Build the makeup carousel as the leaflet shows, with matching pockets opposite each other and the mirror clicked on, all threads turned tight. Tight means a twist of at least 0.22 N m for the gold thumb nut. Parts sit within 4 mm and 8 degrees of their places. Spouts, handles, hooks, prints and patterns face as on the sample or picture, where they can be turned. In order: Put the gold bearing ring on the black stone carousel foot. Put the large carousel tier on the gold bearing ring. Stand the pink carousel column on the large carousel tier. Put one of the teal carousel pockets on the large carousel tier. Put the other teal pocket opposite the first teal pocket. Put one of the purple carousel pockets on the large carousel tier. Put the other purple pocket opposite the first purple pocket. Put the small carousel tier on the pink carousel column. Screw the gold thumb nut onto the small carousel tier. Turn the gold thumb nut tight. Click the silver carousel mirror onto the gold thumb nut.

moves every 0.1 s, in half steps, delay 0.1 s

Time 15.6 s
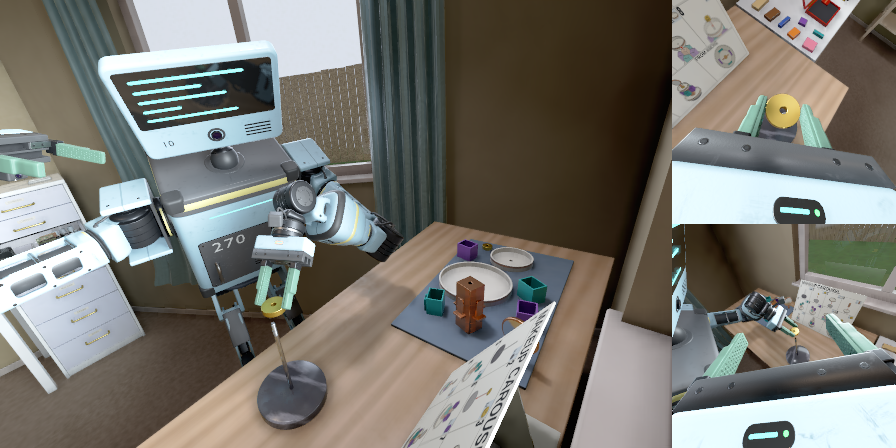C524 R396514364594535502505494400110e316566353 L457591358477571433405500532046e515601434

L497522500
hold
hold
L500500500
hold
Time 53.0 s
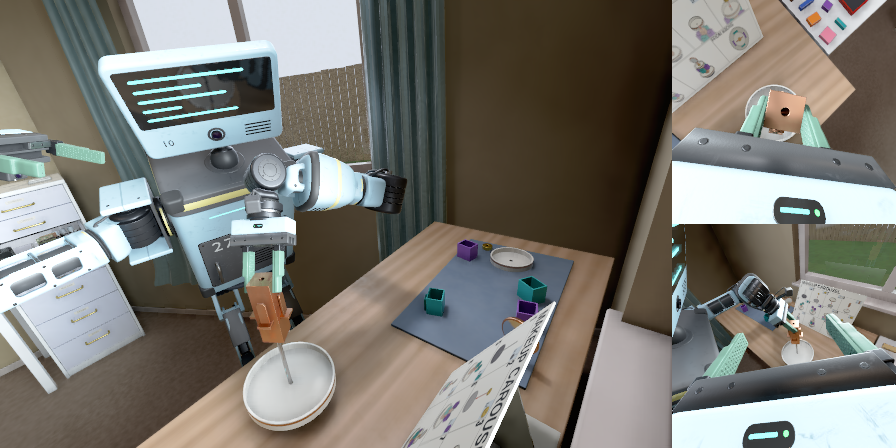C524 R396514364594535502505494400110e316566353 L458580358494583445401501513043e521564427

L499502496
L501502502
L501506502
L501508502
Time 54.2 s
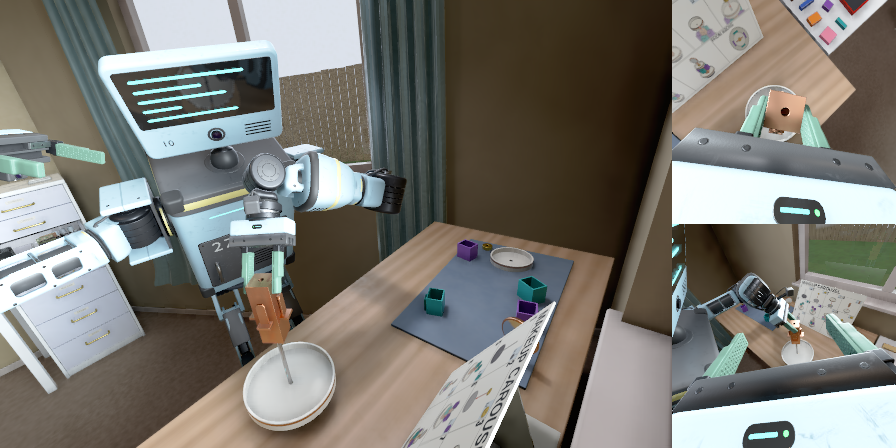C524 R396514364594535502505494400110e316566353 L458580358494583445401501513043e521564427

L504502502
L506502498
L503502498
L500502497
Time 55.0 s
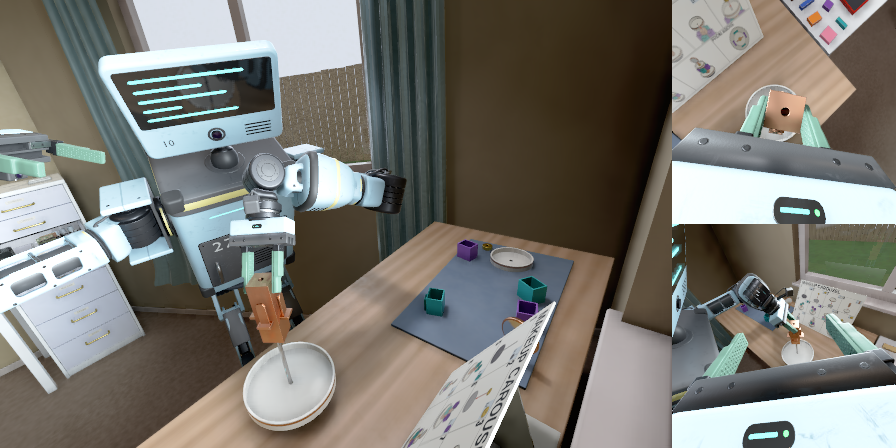C524 R396514364594535502505494400110e316566353 L457580358494584445401502513043e520564426

L503500500
L501504502
hold
hold
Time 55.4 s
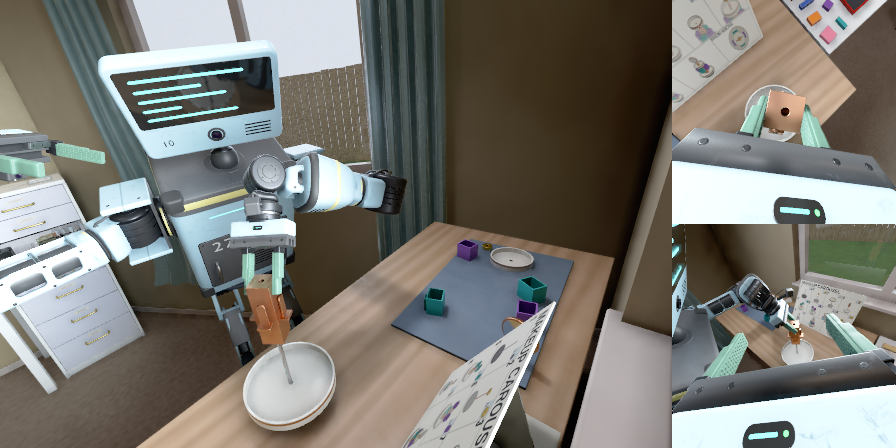C524 R396514364594535502505494400110e316566353 L457581358494583445401501513043e521564427

hold
L502518499
L502538499
L502558499
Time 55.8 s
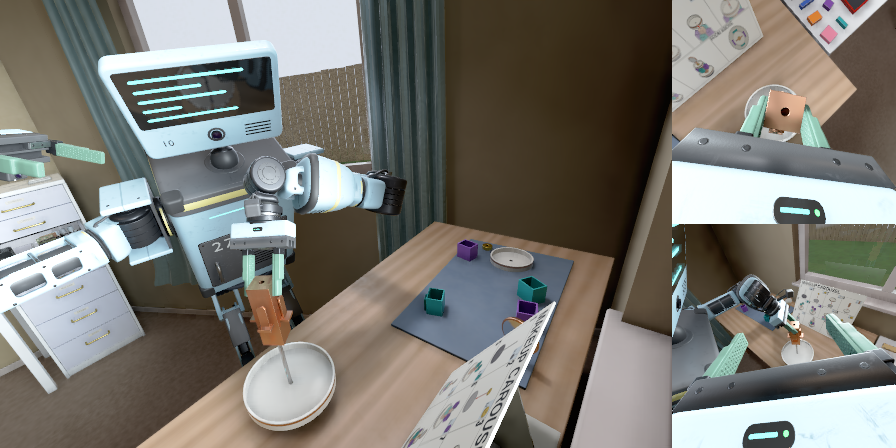C524 R396514364594535502505494400110e316566353 L457584358494584445401501513043e521567427

L501570502
L501578502
L500576500
L502574499e505536511
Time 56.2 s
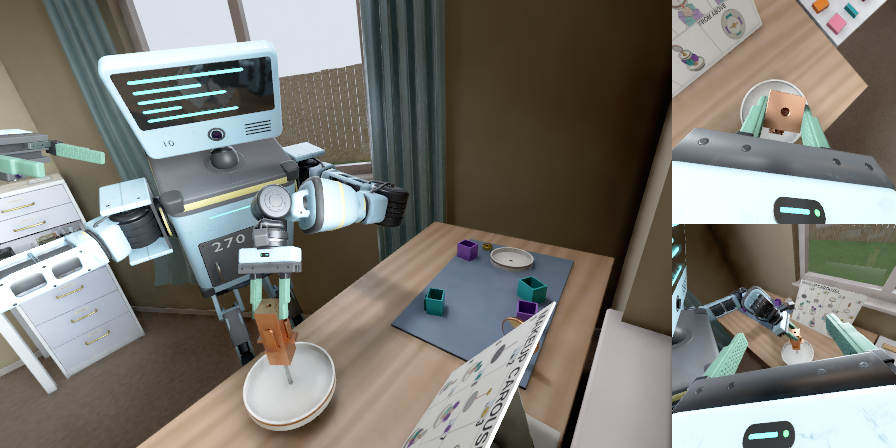C524 R396514364594535502505494400110e316566353 L458599358494583445401501513043e522576429

L503570500e503532510
L503556500e503528510
L500538500
L500520500
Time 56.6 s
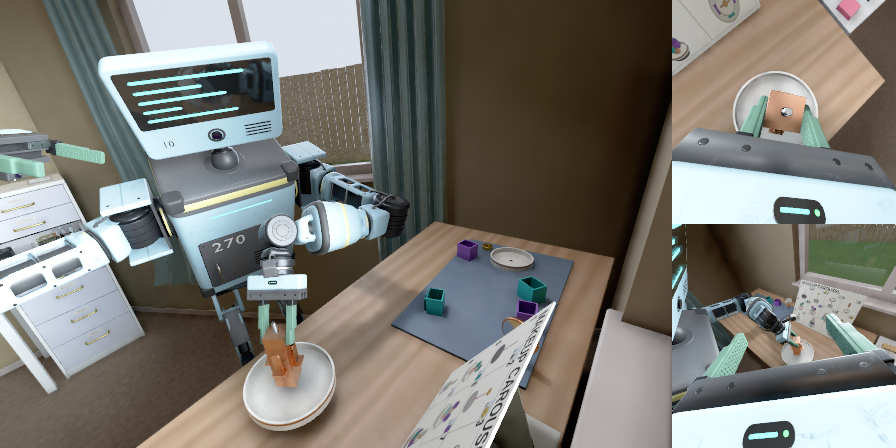C524 R396514364594535502505494400110e316566353 L458613358494583445401501513043e523582432

hold
hold
L502500499500500500515
hold
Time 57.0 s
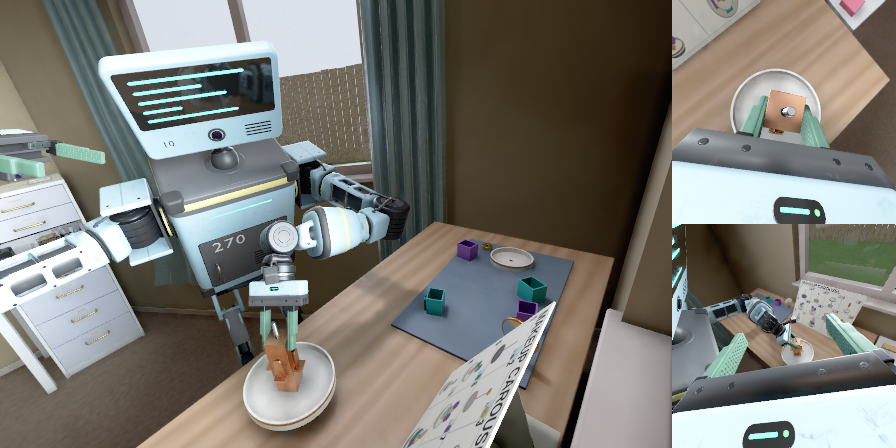C524 R396514364594535502505494400110e316566353 L458614358494583445401501513047e523583432

hold
L498500501
hold
hold
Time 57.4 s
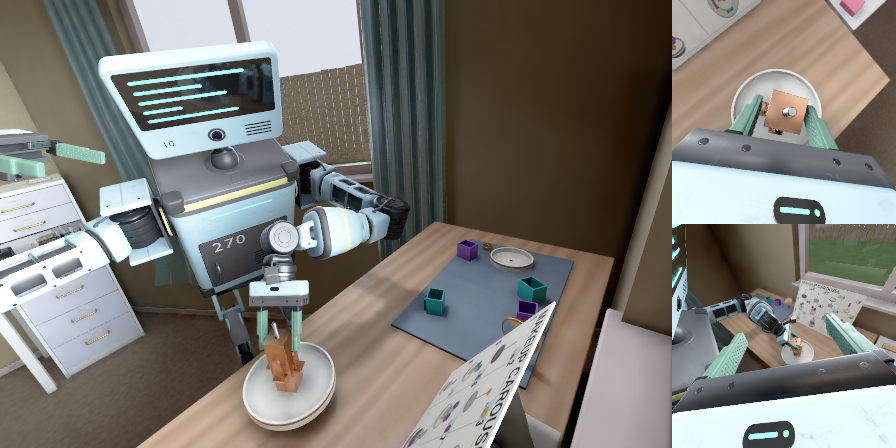C524 R396514364594535502505494400110e316566353 L458614358494583445401501513058e523583432

hold
L500478500
L500454500
L500426500
L505414504
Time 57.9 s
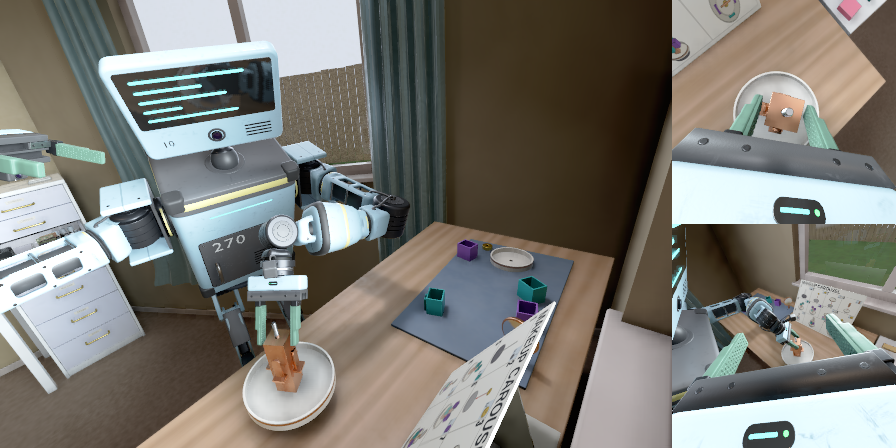C524 R396514364594535502505494400110e316566353 L458608358494583445401501513058e523578430

L533432518500502500500
L563464533502506499500
L583496544502508499500
L589514549500508500494
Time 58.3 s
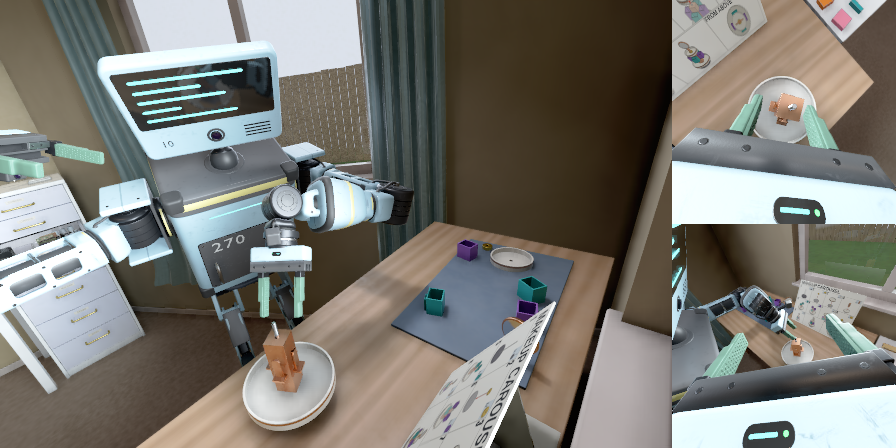C524 R396514364594535502505494400110e316566353 L467595363493584446401502515058e531574438

L589526549503508500500e562512596
L591526548503508500494
L591526548502508499500
L592526550502506499494
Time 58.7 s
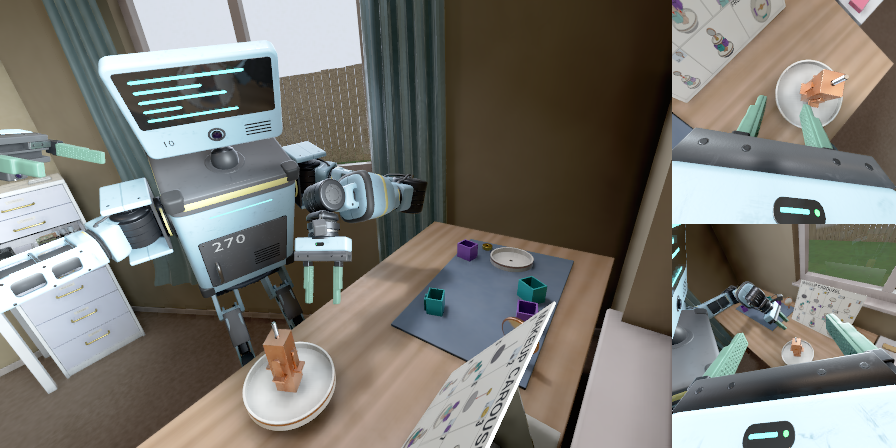C524 R396514364594535502505494400110e316566353 L486600373489584447402501521048e543577460

L592524550502506499500
L591524551502508499494
L589524549500508500500
L591524548501508502494
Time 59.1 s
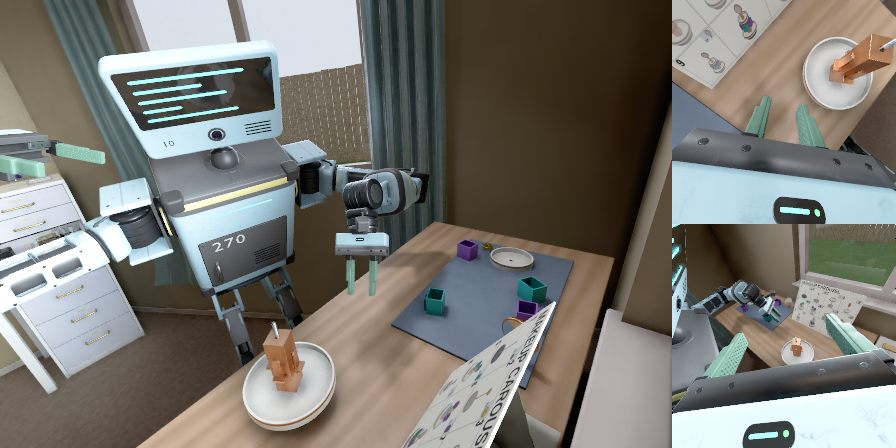C524 R396514364594535502505494400110e316566353 L506606384486585448404501527036e549578481

L591524548503508500500
L592526550502508499494e501482580
L592524550502508499500
L591524548502508499500
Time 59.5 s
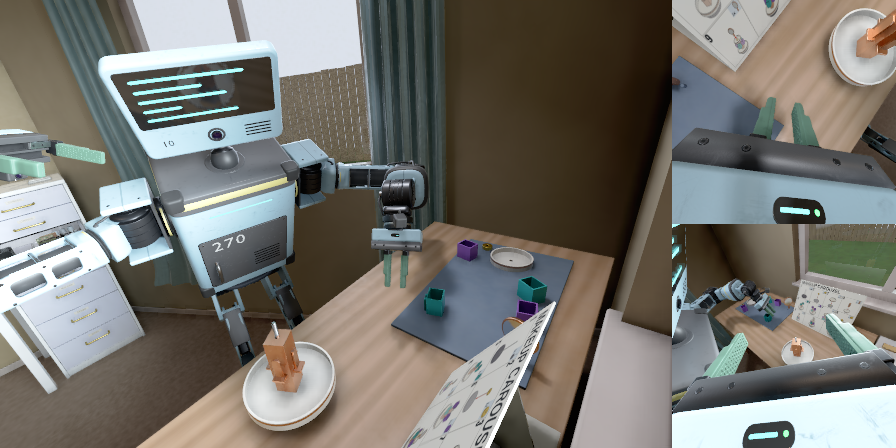C524 R396514364594535502505494400110e316566353 L526611395483585450405500533024e549575499

L589526549502508499500
L589526549500508500500
L583530544500506500500
L571536538502506499500
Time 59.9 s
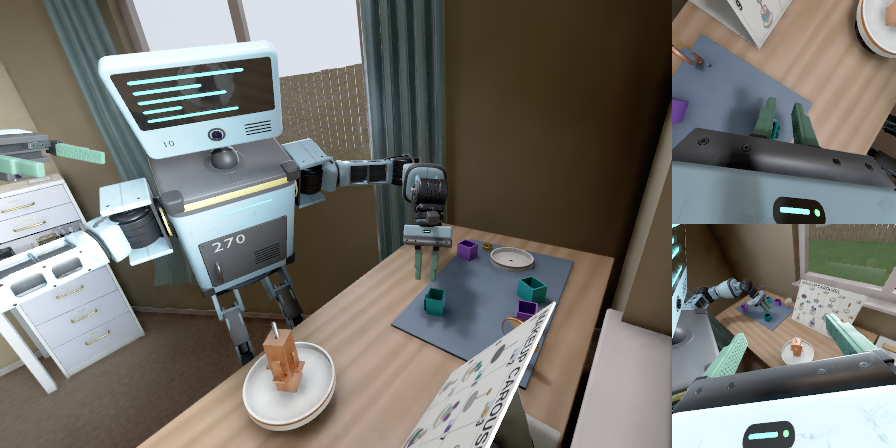C524 R396514364594535502505494400110e316566353 L545616406480585452408500538024e548573509

L545540525
L520538510
L504524502
L500508500
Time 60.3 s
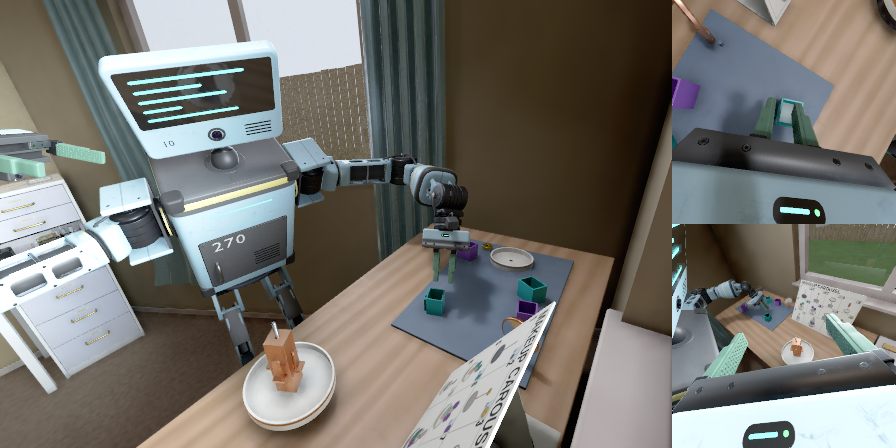C524 R396514364594535502505494400110e316566353 L553624410479586453409500540024e547574511

hold
hold
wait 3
L500516500
L498534501500502500500
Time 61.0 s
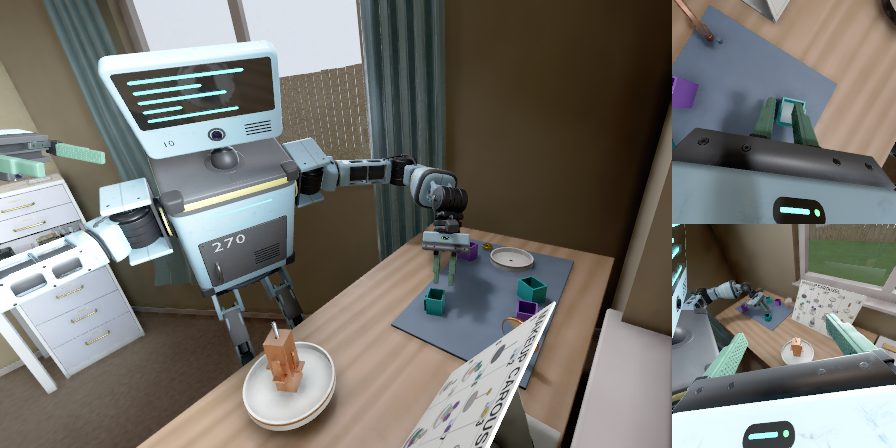C524 R396514364594535502505494400110e316566353 L553625410479586453408500540024e547574511

L498548501
L500550500
L500546500
L500534500
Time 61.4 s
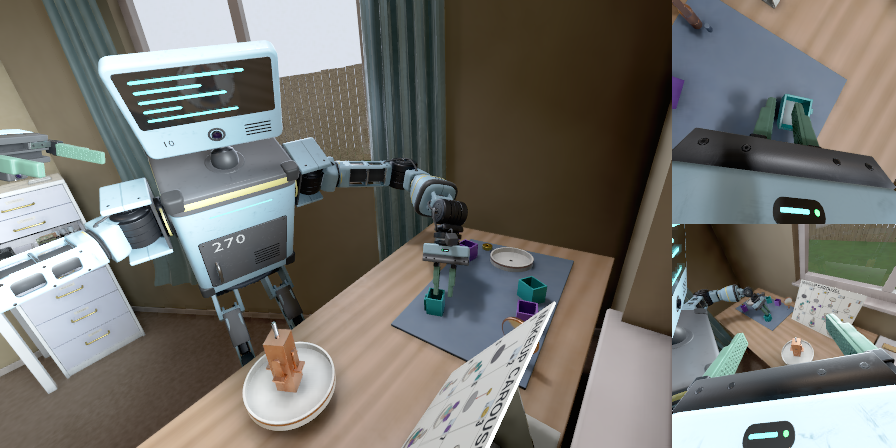C524 R396514364594535502505494400110e316566353 L553636410479586453409500541024e547577510

L500518500
hold
hold
L500500500500500500495
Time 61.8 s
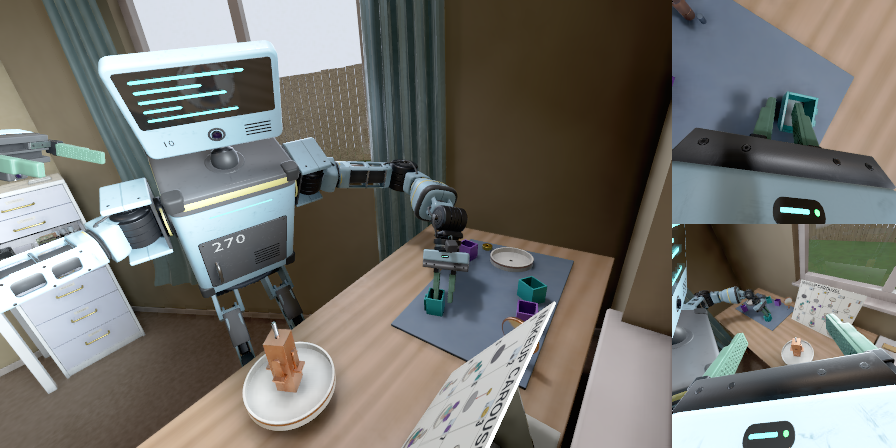C524 R396514364594535502505494400110e316566353 L553638410479586453409500541024e547578510

hold
L500500500500500500495
hold
L500500500500500500496
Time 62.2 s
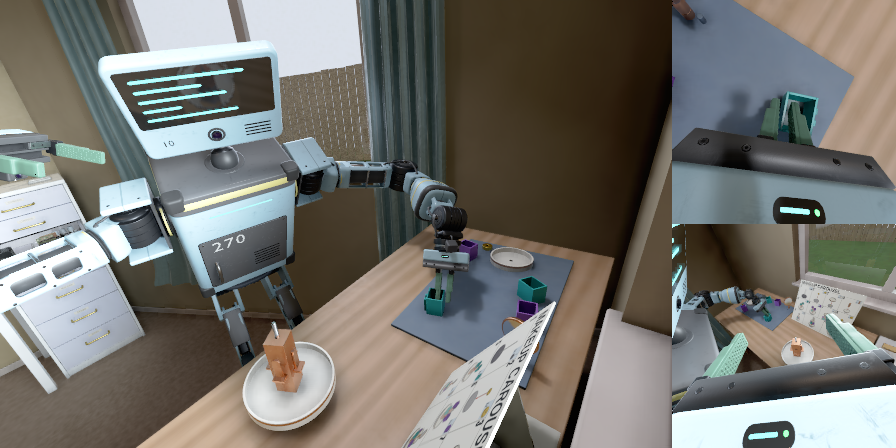C524 R396514364594535502505494400110e316566353 L553638410479586453409500541014e547578510

hold
L500500500500500500497
hold
L500500500500500500497
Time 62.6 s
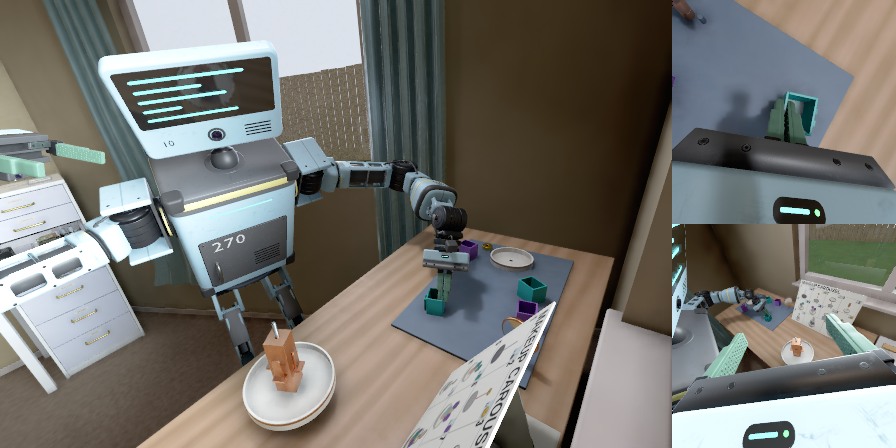C524 R396514364594535502505494400110e316566353 L553638410479586453409500541003e547578510

hold
hold
L500478500
L496454498
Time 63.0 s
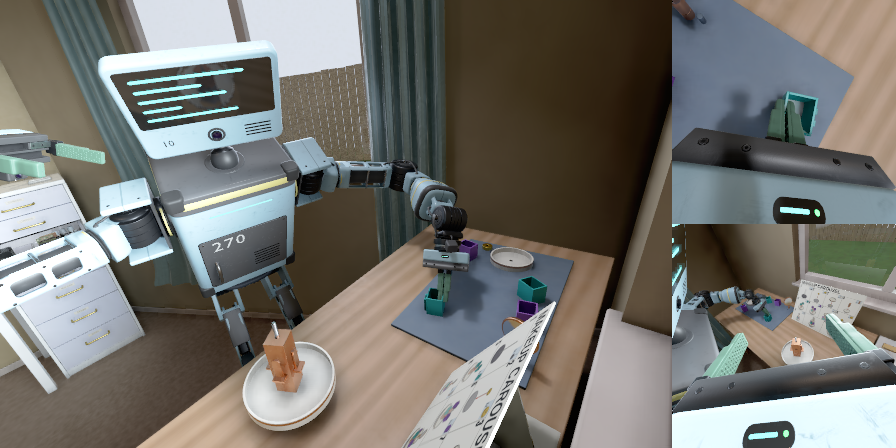C524 R396514364594535502505494400110e316566353 L553637410479586453409500541002e547578510

L480438485500498500505
L459434470500496500500e507484483
L439444453500494500500
L426458442500494500500
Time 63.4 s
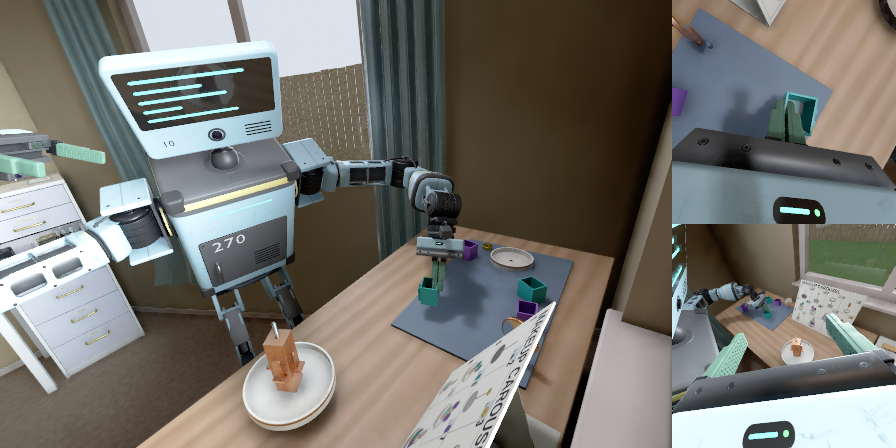C524 R396514364594535502505494400110e316566353 L545624404480586452408500538002e548575507

L418468438500494500500
L418468438500492500500
L418466438498492501500
L417466439498494501500
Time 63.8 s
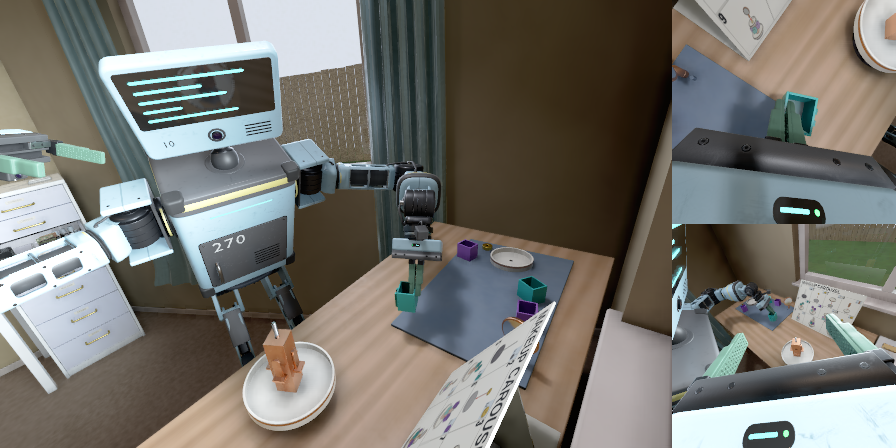C524 R396514364594535502505494400110e316566353 L528617391483586451406500533002e549578493

L418468438500494500500e498502415
L418468438500492500500
L418468438500492500500
L420468439500492500500
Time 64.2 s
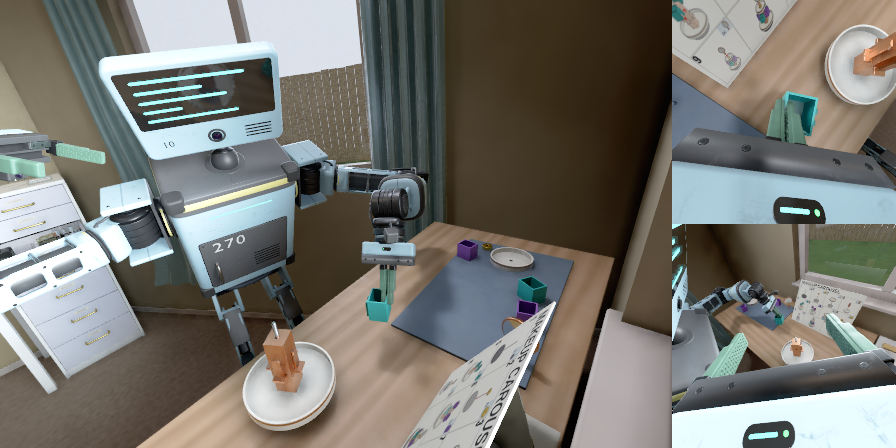C524 R396514364594535502505494400110e316566353 L510610377486586451404501528002e547579474

L420466439500494500500
L418466438500494500500
L418468438498492501500e461482405
L420470439498492501500
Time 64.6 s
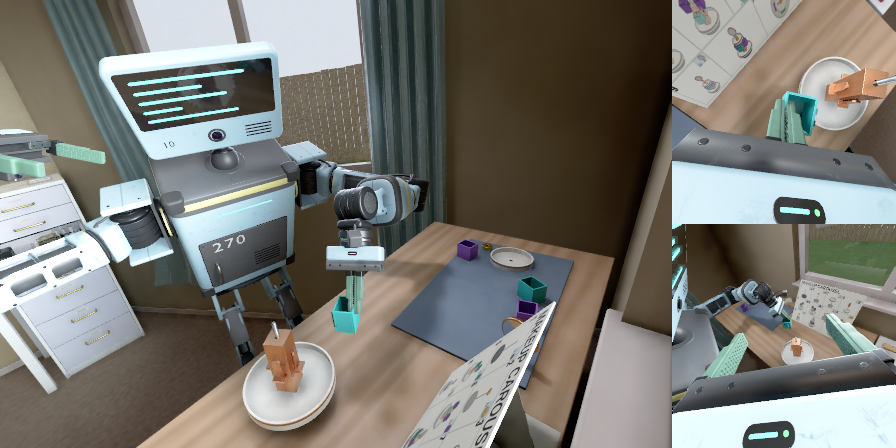C524 R396514364594535502505494400110e316566353 L492602364489586450403501523002e540577453

L423482447500494500500
L427498456500496500500
L449514473
L470526489498498501500
